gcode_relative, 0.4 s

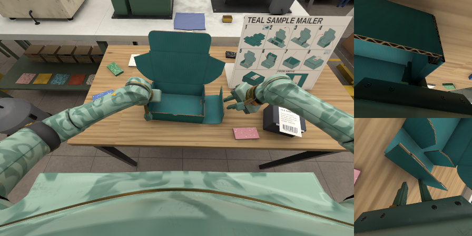R 451 -225 899, 35 38 -86, 58 63 52, 28. L 496 114 885, 54 -4 -84, 8 100 0, 9. Base. Head 0 62. Camera 117 0 1389, 47 0 -88, 0 -100 0

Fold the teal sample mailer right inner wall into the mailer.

T1 G91 G1 X10.6 Y28.2 Z28.3 A-9.1 B-12.2 C12.3 S28.7
T2 G91 G1 X0.0 Y0.0 Z0.0 A0.0 B0.0 C0.0 S0.0
